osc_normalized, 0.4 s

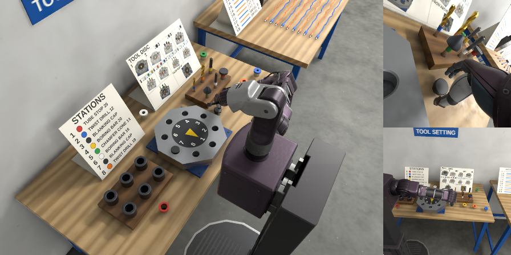R 396 -480 818, 0 0 -100, 63 -78 0, 59, tips 13 4 105, 20 75 105, 5 75 105, -8 34 55, -18 33 50. Base. Camera -47 472 1997, 33 -52 -79, -84 -54 1

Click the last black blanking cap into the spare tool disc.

[0.002, 0.004, -0.036, 0.000, 0.000, 0.000, -0.46, 0.000, 0.000, 0.000, 0.000, 0.000, 0.000, 0.000, 0.000, 0.000, 0.000, 0.000, 0.000, 0.000, 0.000, 0.000, 0.000, 0.000, 0.000]
